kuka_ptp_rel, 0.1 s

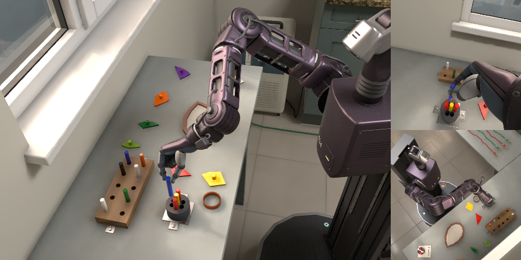R joints 125 11 -114 103 71 -64 140, 538 86 151, 25 45 -86, 87 -49 0, 1, tips 13 30 104, 13 50 105, 5 37 56, -8 35 50, -18 34 46. Torso joints 546. Base. Camera 477 672 874, -1 -72 -70, -100 7 -5

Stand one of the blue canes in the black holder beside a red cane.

PTP_REL {A1 -0.84, A2 -0.08, A3 -0.45, A4 0.67, A5 -1.40, A6 0.03, A7 1.29}
GRIP(0.0)
